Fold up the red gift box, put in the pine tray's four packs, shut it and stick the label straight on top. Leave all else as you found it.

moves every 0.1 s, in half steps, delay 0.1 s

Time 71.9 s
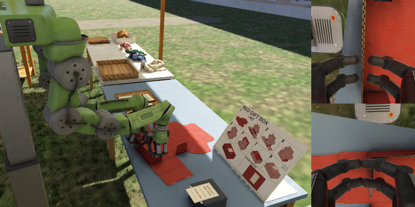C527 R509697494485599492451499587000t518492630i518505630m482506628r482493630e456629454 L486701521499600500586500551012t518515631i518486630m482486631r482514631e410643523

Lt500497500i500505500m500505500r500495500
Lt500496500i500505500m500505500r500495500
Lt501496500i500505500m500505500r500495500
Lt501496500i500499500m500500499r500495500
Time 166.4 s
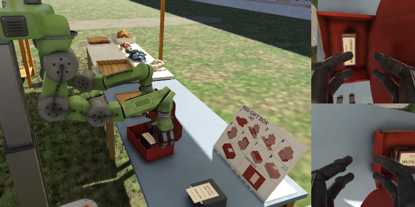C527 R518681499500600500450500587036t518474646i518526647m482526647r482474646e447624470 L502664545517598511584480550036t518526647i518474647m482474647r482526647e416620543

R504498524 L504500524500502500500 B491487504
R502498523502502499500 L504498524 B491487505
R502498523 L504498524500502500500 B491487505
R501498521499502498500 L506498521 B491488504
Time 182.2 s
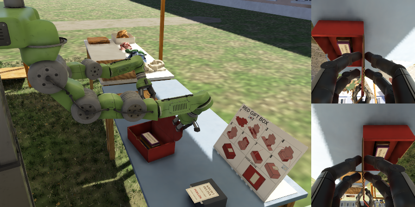C527 R538666515473582551414503449001t518492647i518509647m482508647r482488646e482610456 L498666581533582452585497553002t518509647i518491647m482488646r482510647e418609561

R475500490500550500500t500499499i500500499r500505500 L479500482499448498500t500501500i500500499m500504501e438574446
R469500490503564501500r500505500 L477500476497436499500i500500499m500505500r500502500
R466498493503572501500t500503499i500498499m500497499r500502499 L479500471497428499500t501488495i500514494m500512494r500486494
R463500498503576503500t500517492i500479489m500478489r500519489 L484500467497424499500t500474486i500530482m500529482r500469482
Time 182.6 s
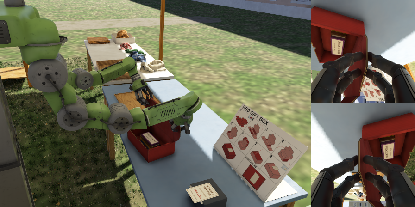C527 R535666513492582557402504481003t518488647i518508646m482510647r482493647e467622451 L495666579547581466561497579002t518512648i518493646m482490648r482510647e406621550

R464500506503580503500t500529483i500464476m500463475r500533476 L490500465497422497500t500464476i500541468m500541468r500458468
R466500512503582501500t500535477i500461469m500455465r500540468 L496500465497420497500t500464476i500540467m500541467r500459468
R468498518504582501500m500457467 L502500463497418497500
R469498522504582501500t500533478i500463470 L506500462499418496500t500466477m500540468
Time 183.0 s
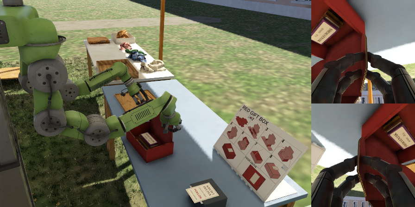C527 R529666513523581553407502537000t518491646i518503644m482507646r482495645e446632447 L493666573559581496509498600000t519508647i518496645m482493646r482505645e392630534

R475498524504578501500m500459468 L509498465499422496500i500541467
R480498526504572499500 L512498468499430496500m500540469
R484496527504560499500 L514498474499440496500
R484498521505546496500 L509500478500454494500
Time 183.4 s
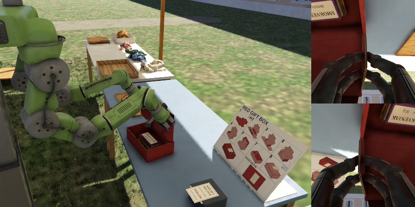C527 R525666516549581534442501581000t518491646i518503644m482507645r482494645e436634448 L494666568552580528454499589000t519508646i518496645m482493645r482505645e389631526

R479504506511526488500 L496504478505476485500
R469512492515508478500 L479512478513492476500
R462518484519500470500 L467520473520500467500
R461524480521498465500 L463526473523502464500
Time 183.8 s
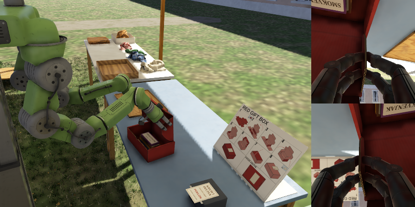C527 R522667517562574527462499592000t518491646i518503644m482506645r482494645e430636445 L493667565552574542436502577000t519508646i518496645m482494645r482506645e385633522

R464530481523498462500 L466530476523502462500
R467534484523498462500 L469534479523502462500
R469538485523498462500 L472538480525502462500
R471538485522498460500 L474538482525502463500
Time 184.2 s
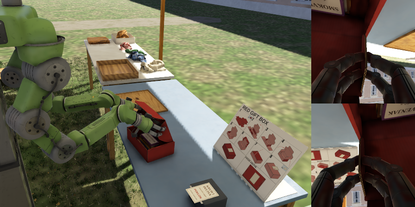C527 R515672513578551536461494592000t518491646i518503644m482506645r482494645e417642431 L486673561568551552437506577000t519508646i518496645m482493645r482505645e367640519

R478538485518492462500 L476538485525506468500
R483534487513488466500 L480534490526512472500
R488530489506486468500 L483530493526516478500
R490526491503486471500 L485526495524516485500
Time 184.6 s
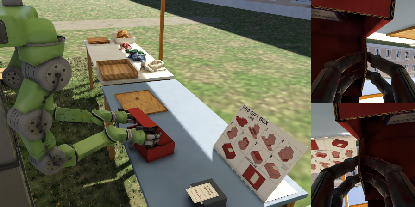C527 R510679510586525545455494589000t518491646i518503644m482507645r482495645e410647423 L481679558579525556441506581000t519508646i518496645m482493645r482506645e357646518

R492520494500488481500 L490518495518510491500
hold
Rt500530480i500460469m500460469 L499502498
L501500497502502499500
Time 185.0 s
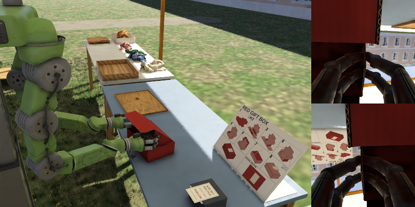C527 R509683509585513551448500586000t519493645i518505644m482506645r482494645e408650421 L480683558584512552447501585000t519507646i518495645m482494645r482506645e355649517

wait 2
Lt499472482i500537472m500534475r500463474
Lt500487494i500518491m500516492r500483492
Lt500501500i500501500m500500501r500499500
Li500499500m500499500r500501500
Lt500501500i500499500m500498500r500501500
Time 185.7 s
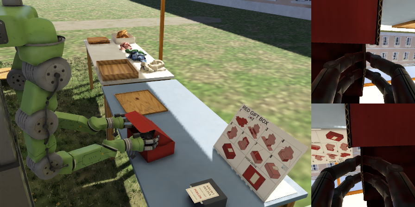C527 R509683509585512551449499586000t519493645i518504644m482506645r482494645e408650421 L479683558585512552448501585000t519509647i518495646m482493646r482507646e355649517

Lt500501499i500498499m500498499r500501499
Lt500503499i500495500m500496500r500503499
Lt500509499i500488500m500491500r500509499
Lt500509500i500489501m500491501r500510500
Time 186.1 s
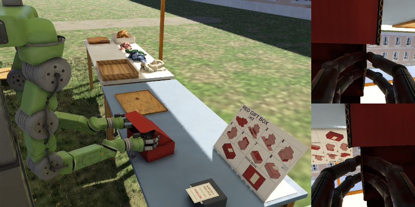C527 R509683509585512551449499586000t519493645i518505644m482506645r482494645e408650421 L480683558585512551448500586003t519512647i518492645m482491646r482510646e355649517

Lt500505501r500507501
L496500499t500501500m500496500
L476496487t500505500i500493500m500492500r500506501
L449492469t500511500i500488500m500488500r500511500
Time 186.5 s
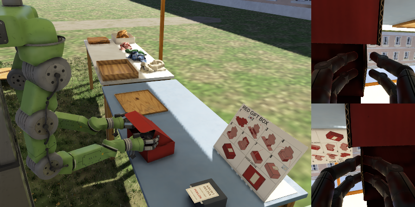C527 R509683509585512551449499586000t519493645i518505644m482506645r482494645e408650421 L480683557585512551448500586021t519519647i518482646m482482647r482519646e355649517

L435486449506500511500m500489500
L433480437516502522500
L443472435522504531500
L453468440525506534500
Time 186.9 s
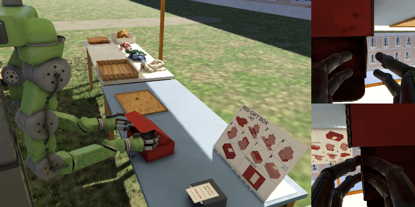C527 R509683509585512551449499586000t519493645i518505644m482506645r482494645e408650421 L467680548584516552449492586042t519530647i518471646m482471646r482529646e343645521

L468466452527506535500i500499500
L480466467530508536500
Rt499530480i501460468 L489462476532508537500
L493458479534506535500
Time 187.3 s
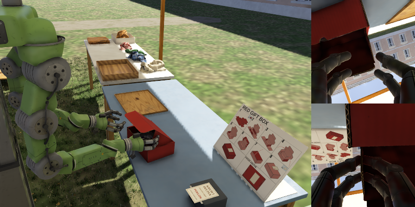C527 R509683509585513551449499586000t519493645i518505644m482506645r482494645e408650421 L460674538581527552459463583044t519530647i518470646m482470646r482530646e338639530

L495456480532506535500
L496454482532508535500
L500456483532508535500
L505460483532506535500
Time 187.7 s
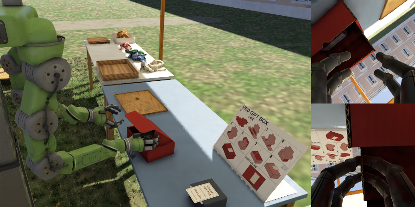C527 R509683509585513551449499586000t518493645i518505644m482506645r482494645e408650421 L458665534576535555477436573044t519530647i518470646m482470646r482530646e341637532

L510466486532506535500
L517470488532508535500
L532472489527518533500
L549474489518528532500
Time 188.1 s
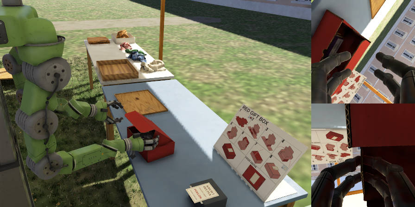C527 R509683509585513551449499586000t518493645i518505644m482506645r482494645e408650421 L460658531569540560500417556044t519530647i518470646m482470646r482530646e349637530

L565482492513532531500
L578490491513534531500
L580500493513534531500
L575510495513534529500
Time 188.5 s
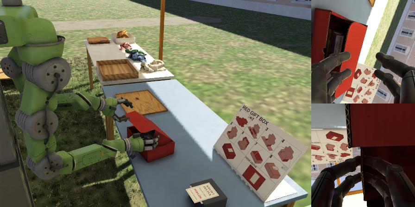C527 R509683509585513551449499586000t518493645i518505644m482506645r482494645e408650421 L473655529571550550530414542044t519530647i518470646m482470646r482530646e358637523

L554526496509524520500
L527542497
L508536497
Rt500529481i501459467r501540469 L500516500
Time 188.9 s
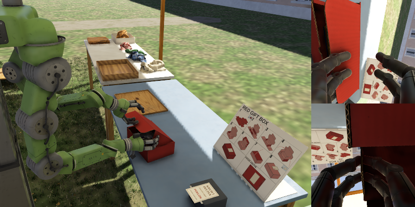C527 R509683509585513551449499586000t518493645i518505644m482506645r482494645e408650421 L485660527570557542549418529044t519530647i518470646m482470646r482530646e367637519

hold
hold
Lm500499501
hold
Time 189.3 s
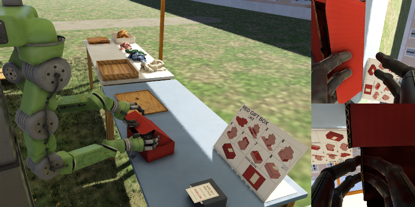C527 R509683509585513551449499586000t518493645i518505644m482506645r482494645e408650421 L485662527571557542549418530044t519530647i518471646m482471646r482530646e367637520

L500502500i500498501m500498501
L501502502i500499501
Lm500498500
Lm500498500
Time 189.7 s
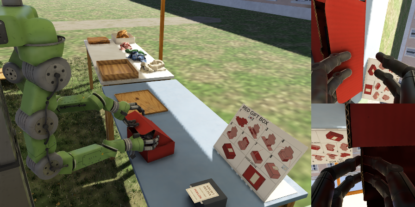C527 R509683509585513551449499586000t518493645i518505644m482506645r482494645e408650421 L485662527571557542549418530044t519530647i518470647m482470647r482530646e367638520

Li500499500
Rt499525485i501464473m501465475r501536475
Rt500511495i500483491m500484492r500517492
Rt500499500i500499500m500500501r500501500
Rt500499500i500501500m500501500r500499500
Rt500499500i500501500m500501500r500499500 Lm500498500
Rt500499500i500501500m500502499r500499500 Li500498500
Rt500496499i500504499m500504499r500496499
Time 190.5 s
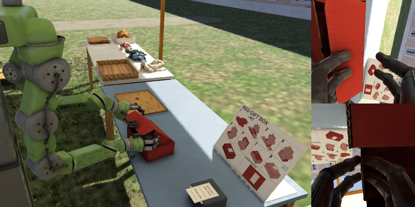C527 R509683509585513551448500586001t518490646i518507645m482508646r482491646e408650421 L485662528571557542549418530044t519530647i518470647m482470647r482530646e367638519

Rt500488500i500513501m500513500r500488500
Ri500514501r500488500
Rt500493501i500510502m500509501r500491501
hold
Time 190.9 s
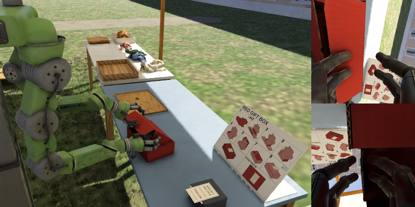C527 R509683509585513551448500586023t518479646i518519646m482519646r482481646e408650421 L485662528571557542549418530045t519530647i518469647m482469647r482530646e367638519

hold
R497498499
R475504483
R447508466t500502500i500498500m500498500r500501500
R453498438494512500500t500505500i500494500m500495500r500505500
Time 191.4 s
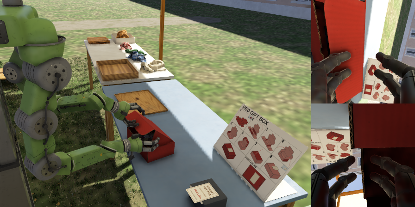C527 R506684507585513551448500586026t518479647i518521647m482521647r482479646e407650420 L485662528571557542549418530045t519530647i518469647m482469647r482530646e367638519

R482482413484526502500t500505500 Li500499500m500499500
R508470404476536504500t500505500i500494500m500495500r500505500
R526466406472540506500t500505500i500494500m500495500r500505500
R542470438479534518500t500505500i500494500m500495500r500505500e498500513
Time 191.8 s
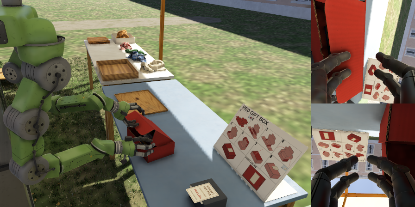C527 R503680488592520533465511593014t518485647i518515647m482516647r482484646e401645410 L485662528571557542549418530045t519530647i518469646m482469646r482530646e367638519

R555474481488524532500t500505500i500494500m500495500r500505500
R567476521498514543500t500505500i500494500m500495500r500505500
R574480546505510549500t500505500i500494500m500495500r500505500 Lm500500501
R576480558508506552500t500505500m500495500r500505500
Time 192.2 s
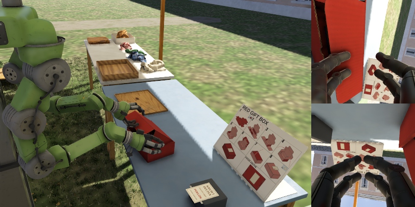C527 R515675485588544517477510597001t518491647i518508647m482510647r482489647e404646418 L485662528571557542549418530045t519530647i518469646m482469646r482530646e367638519

R575480560508506552500t500504500m500495500r500505500
R575480560508506552500t500503499i500495498m500496499r500503499 Li500500501
R575482560509506554500t500505498i500492497m500494498r500506498
R564486560508504552500m500494497 Lm500499499
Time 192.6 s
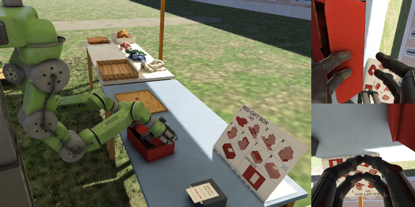C527 R531673498567572517480496598000t518493647i518506648m482506647r482493647e426645439 L485662528571557542549418530045t519530647i518469647m482470647r482530646e367638520

R553490564507504550500t500505498
R529500581499492539500i500493497
R507508602488476526500 Li500499500
R484522616483468519500 Lm500500501
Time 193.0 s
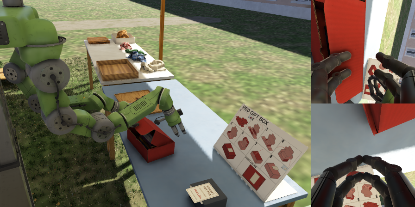C527 R540673514541589519480489597000t518494647i518506648m482506647r482493647e451634456 L485662528570557542549418530044t519530647i518470647m482469646r482530646e367638519

R473526620482466515500t500504498
R466534620484466514500i500494497 Li500499499
R463540617486466514500
R464556585489474510500m500495498
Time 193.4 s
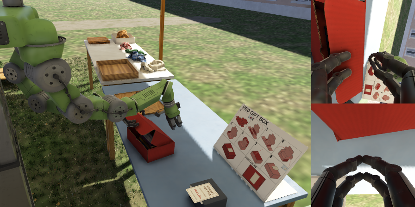C527 R535680539526595515458498591000t518494647i518506647m482506647r482493647e462622474 L485662528571557542549418530044t519530647i518470647m482470647r482530646e367638520

R465570544494484506500 Lm500500499
R470564511497492503500t500503498r500505498
R476542494 Li500500501m500499500
R483520489i500495497m500496498r500504498
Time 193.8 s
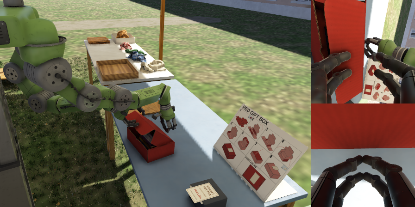C527 R528692548520597512448500586000t518493647i518506647m482506647r482493647e465614485 L485662528570557542549418530044t519530647i518470646m482470646r482530646e367638520

R491508493
hold
Rr500504498
Li500499500
hold
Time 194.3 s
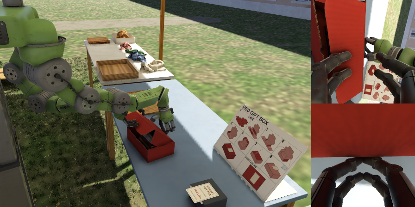C527 R527694547520597512448500586000t518493646i518506647m482506647r482493646e464617483 L485662528571557542549418530044t519530647i518470647m482470647r482530646e367638520

R499498498
Rt500503498
Li500498500
R499498498t500502499i500496498
Lm500499500
hold
L497504499
L497518497
L497532497
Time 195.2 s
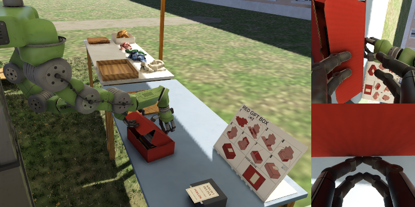C527 R527694547520597512448500586000t518493646i518506646m482506646r482493646e464617483 L485662528571557542549418530044t519530647i518470646m482470646r482530646e367638520

Rr500503498 L497538499
Rm500497498 L500538500
L506534504i500497501
Rm500497498 L511530507m500498501
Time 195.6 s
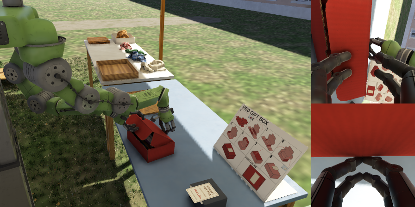C527 R527694547520597512448500586000t518493646i518506646m482506646r482493646e464617483 L485670528571557542549418530044t519530647i518470646m482470646r482530646e366639520

L513526508
Rt500512494i500483491m500483492r500517492 L515524507m500498501
Rt500524485i500467477m500468478r500532478 L515522507
Rt500532477i500457464m500458465r500542466 L511522507
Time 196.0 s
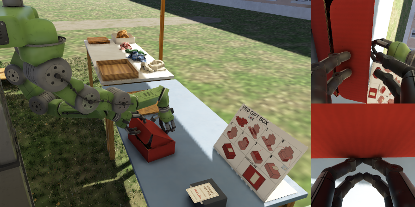C527 R527694547520597512448500586000t518493646i518505646m482505646r482494646e464617484 L487675529570557542549418530045t519530647i518469647m482470646r482530646e368640519

Rt500531479m500459466 L505524502i500501500
Ri500458465r500541468 L497526499
L495524498m500498501
Ri500457465m500459467 L495524498
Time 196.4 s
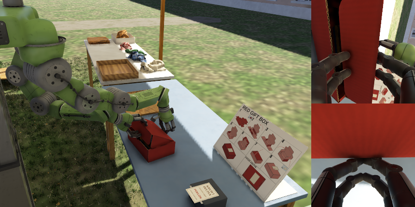C527 R527694547520597512448500586000t518496645i518505645m482504645r482495645e464617484 L488680530570557542549418530046t519531647i518468647m482469647r482531646e369641519

L494524496i500501499
Rt500531480 L492520494496500506500t500504499i500496499m500495500r500505500
L489508493487498524500t500509499i500492499m500491499r500509500
L487498492479500535500t500509499m500490499r500510500
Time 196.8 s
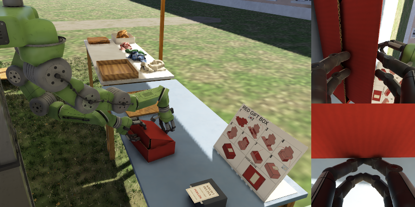C527 R527694547520597512448500586000t518496645i518505645m482504645r482495645e464617484 L487685529570559541550419531048t519532647i518468647m482467647r482532646e368642519

Rt500530479i500456465 L486498490480500535500t500507500i500495500m500491500r500508500
L488504489485500524500t500501500i500499500m500498500r500504500
L488516489492500513500t500496500i500506500m500506500r500495500
Ri500456464 L487528492t500490500i500510499m500512499r500487499
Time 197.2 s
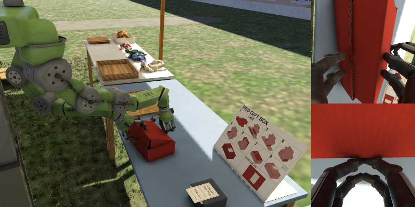C527 R527694547520597512448500586000t518496645i518505646m482504645r482495645e464617483 L484686527555577533566436540066t519543646i518461646m482458647r482544646e373639518

L489530493r500487499
L491528493t500492499i500506499m500507499r500489499
L492526494t500492499i500506499m500506499r500490499
L494522496t500493499i500506499m500506499r500491499
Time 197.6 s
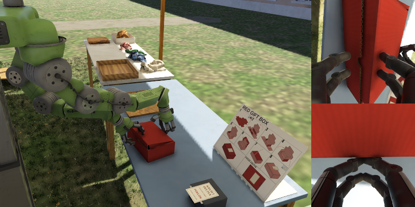C527 R527694547520597512448500586000t518496645i518505646m482504645r482495645e464617483 L482692526553579532567438541049t519535646i518470645m482469646r482535646e373639518

L495520498t500494500i500506500r500491499
L495518498t500494500i500505500m500505500r500492499
Rt500529480i500458466m500461469r500539470 L497516499i500504500m500504500r500492499
Rt500523485i500465475m500468477r500532478 L499512498t500498500i500501501m500501501r500495500
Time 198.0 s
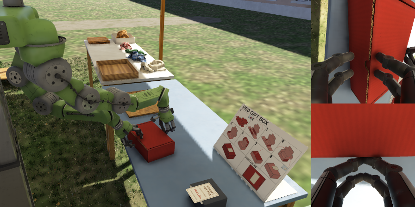C527 R527694547520597512448500586000t518496645i518505646m482504645r482495645e464617483 L481696525553579532567438541035t519528646i518477645m482475645r482529646e372640518

Rt500516490i500473483m500476485r500524485 L497510499t500501500i500498501m500498501r500498500
Rt500509494i500482490m500485492r500515492 Lt500502500i500496501m500496501r500499501
Rt500502497i500492496m500495497r500505497 Li500496500m500496500r500499500
Rt500499499i500498499m500500499r500500499 Lt500501500i500496500r500499500
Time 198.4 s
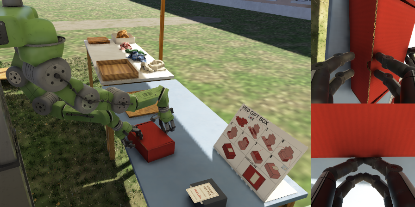C527 R527694547520597512448500586000t518495645i518505646m482505645r482495645e464617484 L481697525554578532566437541036t519529646i518477646m482475646r482529646e372641518

Rm500500499r500500499 Lm500497500r500500501
R499498498 Lt500501501i500498501
R499472498506508498500t500494501i500505502m500507502r500493502
R502438495510518499500t500492501i500511501m500509502r500491502 L500504500t500499500i500501500m500501500r500497500
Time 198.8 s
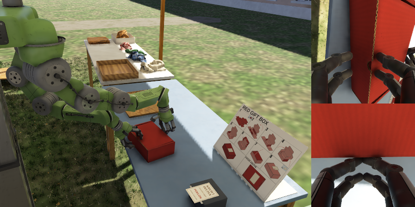C527 R527694547520597512448500586000t518492645i518505646m482507645r482493645e464617483 L481697525554578532567437541041t519530646i518473646m482471646r482530646e372641518

R516424469517528500500t500487501i500516501m500513502r500487502 L500482500494500508500t500495499i500507498m500507499r500491499
R535426437522536501500t500488500i500516500m500513500r500488500e492534441 L503452503490500519500t500494499i500508498m500508499r500490499
R551444410522538501500i500510500m500509500r500492500 L521428516484500527500t500494499i500508499m500507499r500491499
R559458396521536499500t500497500i500504500m500504500 L539418531480500533500t500494499i500508499m500507499r500492499
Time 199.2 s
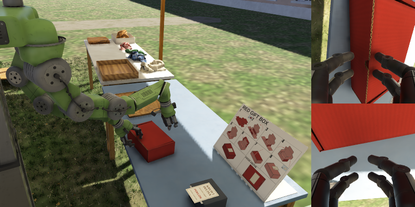C527 R531680541524595519465490593023t518480646i518519647m482518647r482481647e461622475 L481694526549582529570443543033t519526646i518477645m482476645r482525645e374639518

R553470388521538499500r500499500 L559428551479500535500t500499501i500499502m500500502r500500502
R541472382523540500500t500501500i500499500 L572446566480500535500t500498502i500501502m500501502r500498502
R519476381523540500500t500501500r500501500 L577458572480500535500t500498502i500501502m500501502r500498502
R498480380521540499500t500501500m500499500 L575462573482500532500t500496500i500504500m500504500r500495500
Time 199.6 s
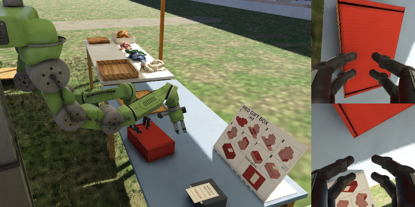C527 R542672519531591527492474596030t518477646i518523647m482522647r482477646e459628460 L492681535528595516581468549026t519523646i518481646m482479646r482521646e398629521

R487484392519534500500t500501500 L560464561485500524500t500494500i500505500m500505500r500494500
R489490438511520500500 L530478532491500512500t500494500i500505500m500505500r500494500e564448526
Rt500501500i500499499m500499500r500501500e493504492 Lt500495500i500505500m500505500r500495500
L496498499t500494500i500505500m500505500r500494500
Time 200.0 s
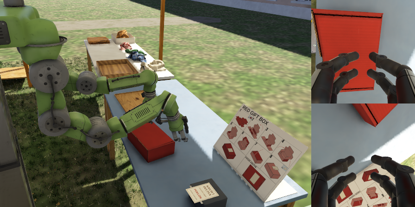C527 R541669498538587531513461591029t518478646i518522647m482522647r482478646e449634448 L504675546509599505585489552015t519517647i518486647m482484647r482515647e422615529

Lt500494500i500505500m500505500r500494500
Lt500495500i500505500m500505500r500494500
Lt500494500i500505500m500505500r500494500
R497498492502502499500 L501498502500500500500t500494500i500505500m500505500
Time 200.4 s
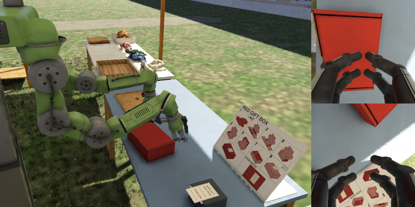C527 R541669499538587531514462591027t518479646i518521646m482521647r482479646e449634448 L504675546510599505585489552002t519510647i518491647m482489647r482508647e422615529

R490492461508514499500 L514490516496500508500t500496499i500503499m500505499r500497499
R486488424515526499500 L527482529492500513500t500485492i500522489m500522489r500478488
R482488396521534499500 L523484522495500510500t500490495i500516493m500515493r500485493
R481490381523538498500 Lt500496499i500507498m500506498r500494498
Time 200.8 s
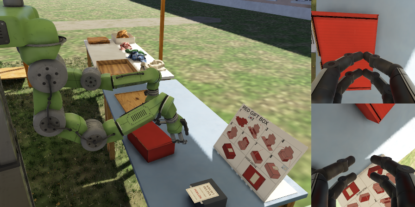C527 R540667491541585532522457587027t518479646i518521646m482521647r482479646e445636444 L507673549505600502585495552000t519505647i518494647m482493647r482505647e429610532

R485498376525542498500 L496498499500500500500t500497499i500505498m500505498r500495498
R490508376525542499500 Lt500497498
R498528380523542500500 Lt500497498m500505498r500495498
R507542383523542498500 Lm500505497r500495497
